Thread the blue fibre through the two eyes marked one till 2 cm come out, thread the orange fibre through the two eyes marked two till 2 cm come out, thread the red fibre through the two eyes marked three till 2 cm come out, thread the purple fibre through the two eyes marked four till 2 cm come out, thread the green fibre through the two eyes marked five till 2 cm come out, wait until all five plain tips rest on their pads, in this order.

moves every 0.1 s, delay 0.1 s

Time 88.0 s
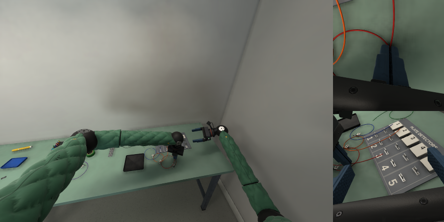C531 R553655418407534514515500599110e618667287 L516683387499600506595503469002e400595345

hold
hold
L499498499
hold
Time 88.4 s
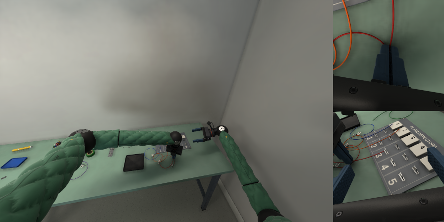C531 R553655418407534514515500599110e618667287 L514683388499600506595503469002e399595345

hold
L499498499
L498498499
hold
hold
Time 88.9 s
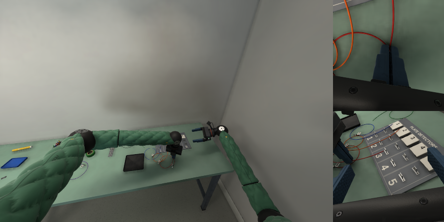C531 R553655418407534514515500599110e618667287 L514683388499600506595503469002e398595345

hold
L500501501502499501500
L500503504505499501500
L499502505
L498499504
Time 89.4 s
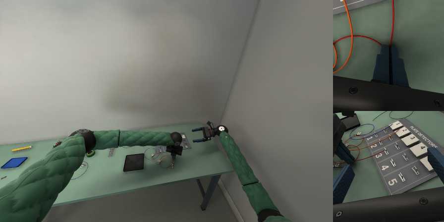C531 R553655418407534514515500599110e618667287 L514684389498599510595505470002e399595345

L497498505
L497498506
hold
hold
